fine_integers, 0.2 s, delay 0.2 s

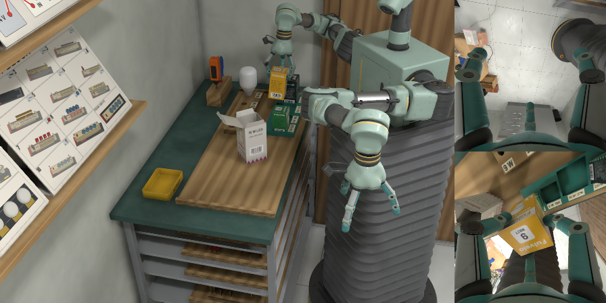R 206 -486 276, 14 3 -99, -99 9 -13, 63, tips 0 -43 146, 27 16 146, -37 22 146. L 423 438 357, 0 0 -100, 0 -100 0, 142, tips 0 82 147, 71 -41 147, -71 -41 147. Base. Camera 1047 1276 1241, -26 -78 -57, -93 36 -6
20603,-48575,27635,-20369,22260,-1054,6260,0,-4279,14635,2746,1611,14573,-3749,2160,14600,42326,43775,35714,31413,-2,-27,14210,0,8201,14657,7110,-4102,14653,-7110,-4103,14653,0,0,0

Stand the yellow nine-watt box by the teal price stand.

15890,-53141,26040,-19863,22702,-1175,4761,0,-3530,14449,2146,1211,14373,-2802,1431,14399,42325,43816,35698,31416,-2,-23,14210,0,8202,14656,7111,-4103,14652,-7111,-4104,14652,-8,-10,-3
